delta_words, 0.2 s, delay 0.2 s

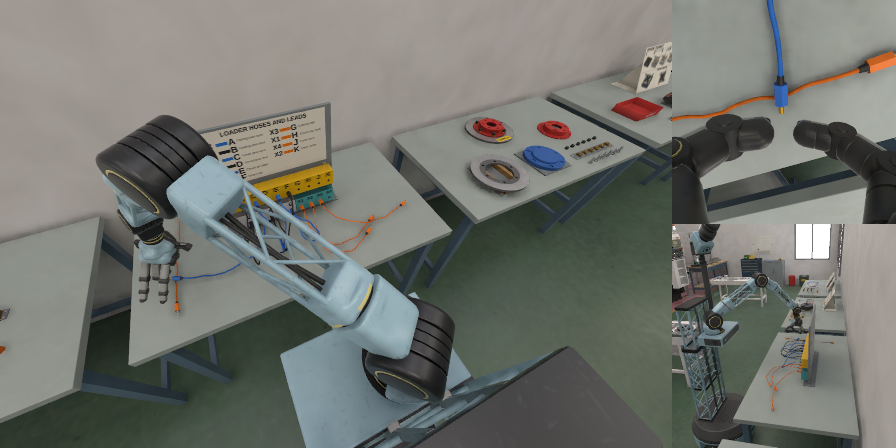R -598 824 452, -17 98 -6, 1 -6 -100, 15, tips 0 -20 157, 30 124 157, 0 18 160, -30 125 157. Base. Camera 915, 0 78 62, 100 0 0

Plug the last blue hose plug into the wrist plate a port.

R right 6 down 68 away 1 ccw 3 tipleft 4 close 1t500499500m500501500r500500500 B500500500
